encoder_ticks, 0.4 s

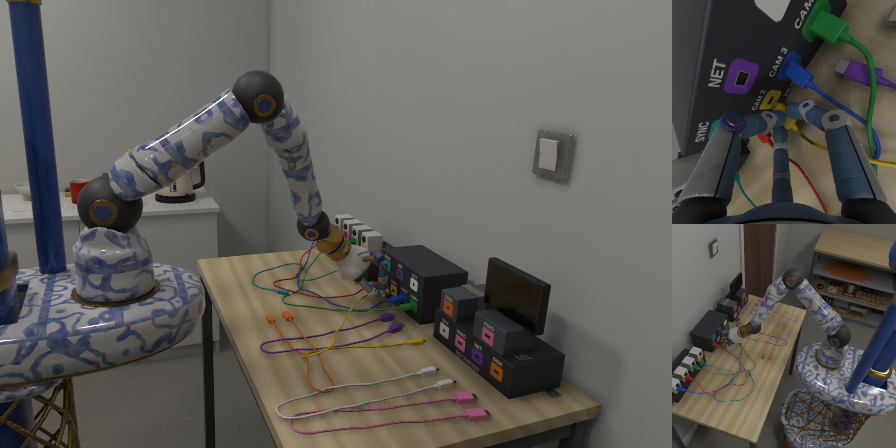R joints 15 47 22 114 27 -28 145, 652 23 42, 71 -1 -70, -70 0 -71, 6, tips 0 -6 141, 14 3 145, -14 2 144. Torso joints 512. Base. Camera 59 -1051 547, 38 88 -27, 92 -39 4
2213,2585,2298,3346,2355,1724,3697,6,0,-6,141,14,3,145,-14,2,144,512,0,0,2048

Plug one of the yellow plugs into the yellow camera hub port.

2203,2593,2289,3317,2369,1741,3685,0,0,-4,140,-3,2,137,3,0,136,512,0,0,2048
